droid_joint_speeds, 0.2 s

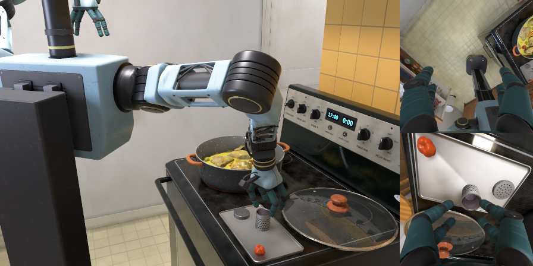R joints 62 121 -103 128 -113 46 141, 235 -493 997, 14 -10 -99, 56 83 0, 44, tips 18 -30 131, 19 30 131, -19 29 131, -19 -29 131. L joints 151 31 -125 73 -44 108 -57, 453 218 1460, 0 0 -100, 0 -100 0, 112, tips 19 66 131, 19 -66 131, -19 -66 131, -19 66 131. Torso joints 869. Base. Camera -644 -611 1535, 88 32 -34, 34 -94 -2

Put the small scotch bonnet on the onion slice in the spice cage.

[-0.11, 0.65, -0.36, 0.21, -0.04, -0.41, -0.45, 0.60, 0.000, 0.000, 0.000, 0.000, 0.000, 0.000, 0.000, 0.000, 0.000, 0.000, 0.000, 0.000, 0.00, -0.01, 0.00, -0.02, 0.00, 0.01, -0.01, 0.00, 0.000, 0.000, 0.000, 0.000, 0.000, 0.000, 0.000, 0.000, 0.000, 0.000, 0.000, 0.000, -0.004, 0.000, 0.000, 0.00]
